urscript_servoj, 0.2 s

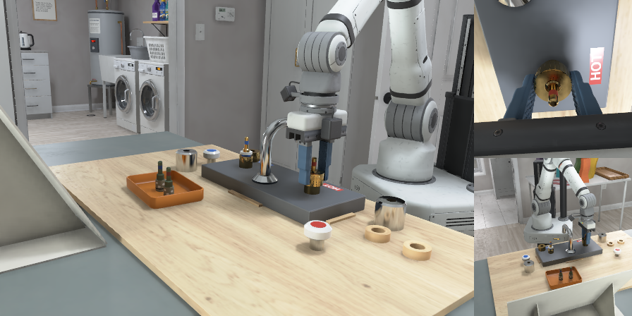R joints -38 20 107 0 53 102, 448 302 875, -1 0 -100, -91 -42 1, 39. Torso joints 359. Camera 765 1055 1117, -21 -94 -26, -98 21 3
servoj([-0.6569, 0.3556, 1.8618, 0.0081, 0.9290, 1.7886])
rq_move(165)
set_torso([0.359])

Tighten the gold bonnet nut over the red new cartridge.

servoj([-0.6551, 0.3587, 1.8569, 0.0030, 0.9336, 2.2871])
rq_move(188)
